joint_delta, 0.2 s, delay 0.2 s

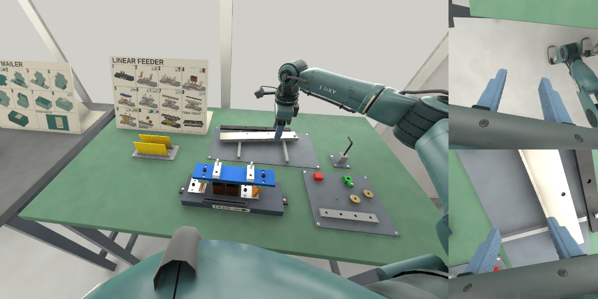R joints 82 45 -82 76 -96 91 -37, 550 -297 100, 0 0 -100, 93 -37 0, 64. L joints 122 90 -101 118 99 -107 4, 329 413 233, 1 0 -100, -43 -90 -1, 45. Torso joints 385. Base. Head -11 45. Camera 109 -16 495, 69 -14 -71, -19 -98 0

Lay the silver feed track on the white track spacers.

R500501500501500500500500 L500500500500500500500500 B510445576
